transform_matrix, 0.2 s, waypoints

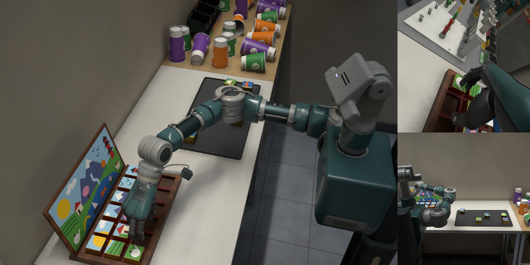R 553 202 96, 4 0 -100, 13 99 0, 55, tips 15 12 124, 24 82 126, 7 82 125, -10 41 62, -22 40 56. Base. Camera 236 817 1032, 19 -73 -66, -97 -26 0
matrix: -0.991 0.129 0.044 0.553 0.129 0.992 -0.004 0.202 -0.044 0.002 -0.999 0.096; gripper: 0.055; thumb: 0.015 0.012 0.124; index: 0.024 0.082 0.126; middle: 0.007 0.082 0.125; ring: -0.010 0.041 0.062; little: -0.022 0.040 0.056
base: 0.000 0.000 0.000

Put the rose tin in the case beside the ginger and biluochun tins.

matrix: -0.954 0.299 0.032 0.533 0.299 0.954 -0.003 0.124 -0.031 0.007 -0.999 0.096; ring: -0.010 0.041 0.064; little: -0.022 0.040 0.058
